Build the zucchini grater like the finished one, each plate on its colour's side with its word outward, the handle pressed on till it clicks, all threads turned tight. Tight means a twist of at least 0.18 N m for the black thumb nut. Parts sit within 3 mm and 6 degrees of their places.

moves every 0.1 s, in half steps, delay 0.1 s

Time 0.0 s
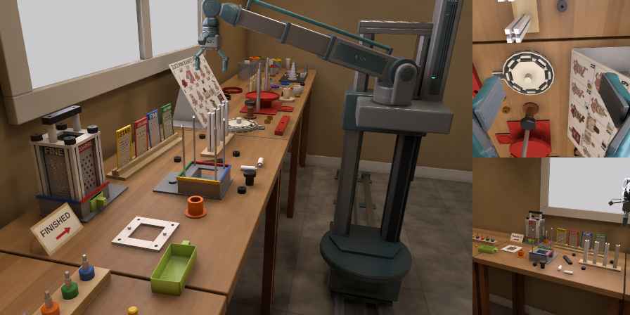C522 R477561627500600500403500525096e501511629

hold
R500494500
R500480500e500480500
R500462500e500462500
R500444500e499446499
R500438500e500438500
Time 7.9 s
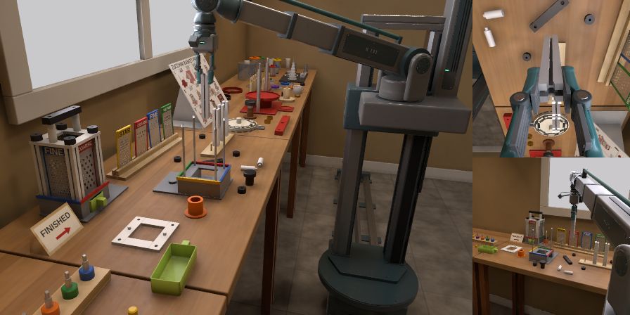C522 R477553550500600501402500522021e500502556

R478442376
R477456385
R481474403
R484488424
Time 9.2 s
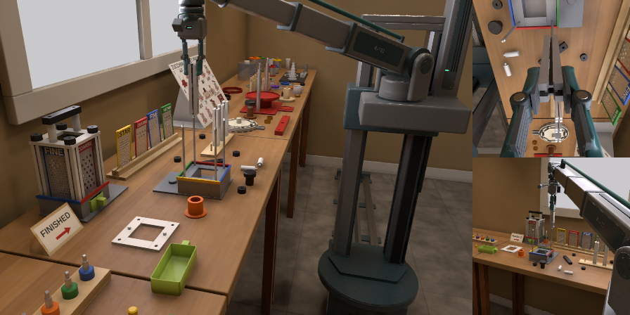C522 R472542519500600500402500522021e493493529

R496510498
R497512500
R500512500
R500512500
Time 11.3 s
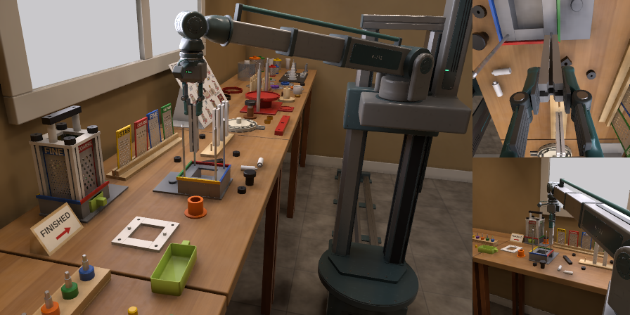C522 R471573519500600500403500523021e493520529

R500544500
R500526500
hold
hold
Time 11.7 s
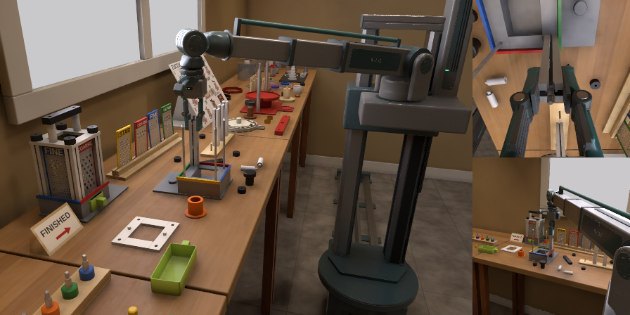C522 R471582519500600500403500523021e493528529

hold
R500500500500500500513
hold
hold
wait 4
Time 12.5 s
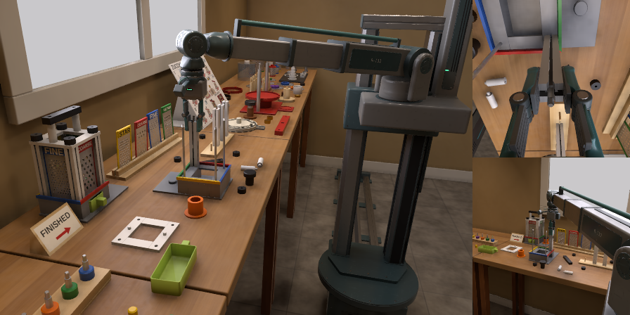C522 R471582519500600500403500523025e493528529

hold
R500488500
R500466500
R500444500
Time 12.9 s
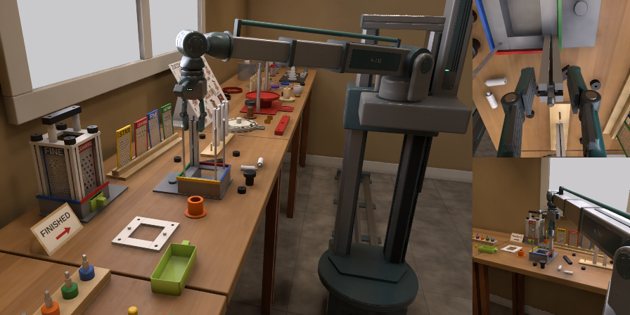C522 R471582519500600500403500523034e493528529

R500432500
R502442511500500500503
R506462533
R513484564
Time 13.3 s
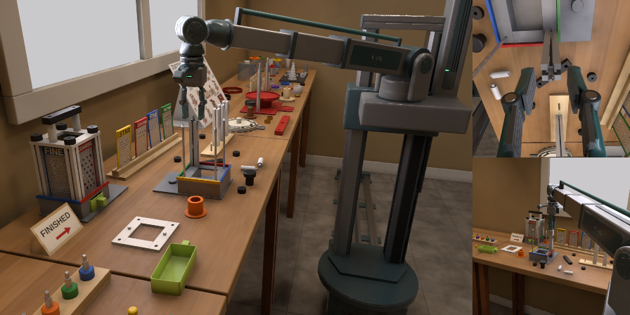C522 R471572519500600500403500523034e493519529

R519498597
R524504623
R526508640
R528512648
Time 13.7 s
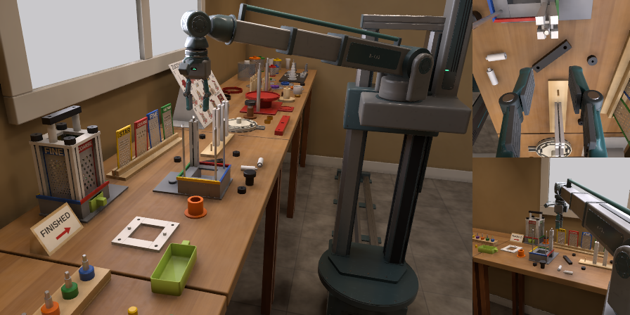C522 R473570533500600500403500523037e496518542

R528516651
R528520651500502500500
R528522651
R527524644
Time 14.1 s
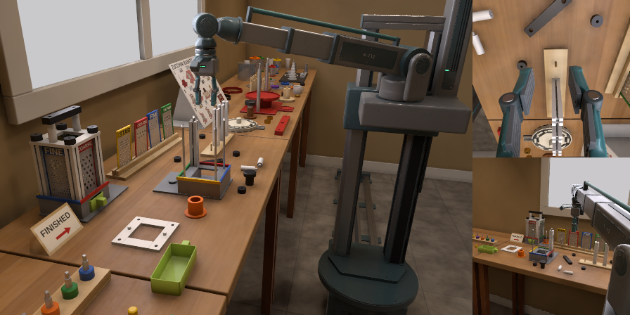C522 R478573558500600500403500523037e502520564

R526524634
R521524614
R518524593
R513526564
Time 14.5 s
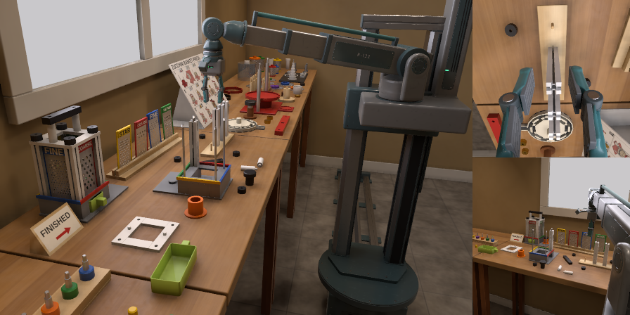C522 R482577581500600499403500523037e507524585

R509530536
R502528514
hold
hold
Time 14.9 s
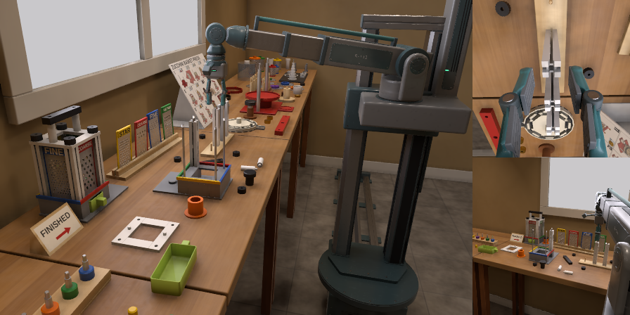C522 R484582590500600500403500523037e509528592

hold
hold
R501522499
R501540499500502500500
R501552499
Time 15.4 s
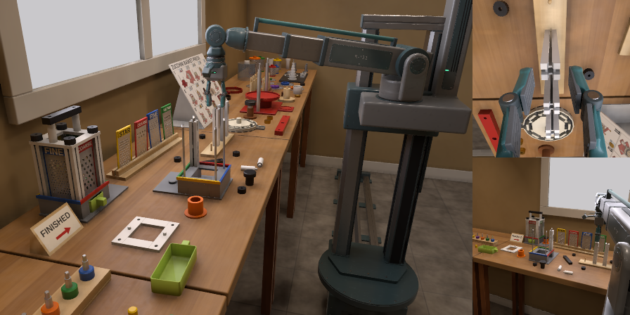C522 R484583590500600500403500523037e508529592

R500548500
R500532500
hold
R500504500
